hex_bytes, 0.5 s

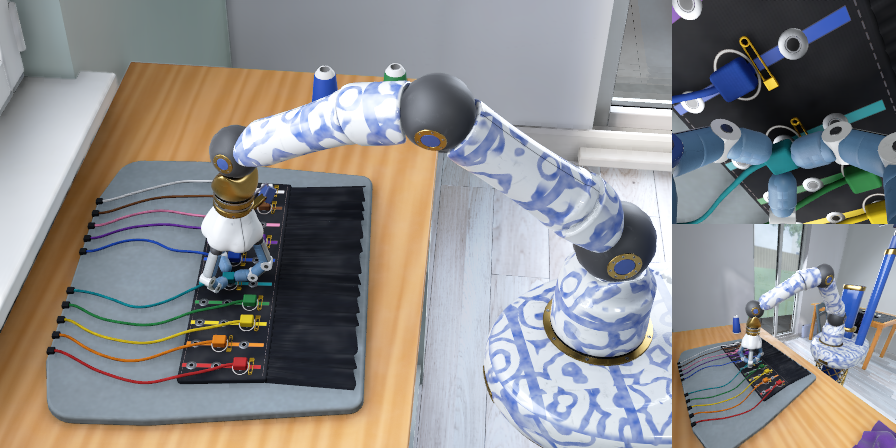R -185 1209 1239, -11 99 0, 45 5 -89, 17, tips 0 -17 133, 12 7 132, -17 9 133. Camera 1245, -1 66 75, 100 2 0

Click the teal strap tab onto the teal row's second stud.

81880B8BE800800800FC180080080080080D80D8067F97F3
